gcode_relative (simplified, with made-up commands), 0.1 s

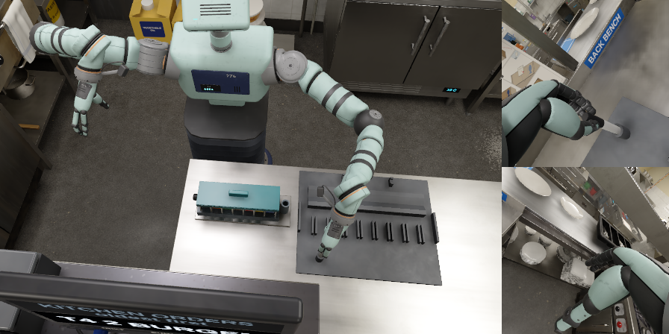R 397 -300 363, 0 0 -100, 92 -39 0, 81, tips 13 -10 103, 18 89 104, 3 90 105. L 624 346 125, 0 0 -100, -95 31 0, 7, tips 13 -30 104, 20 -50 105, 5 -51 106. Base. Camera 1023 158 1249, -50 -3 -87, -7 100 0

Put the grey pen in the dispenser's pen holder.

T2 G91 G1 X0.0 Y0.0 Z0.0 A0.0 B0.0 C0.0 S0.0
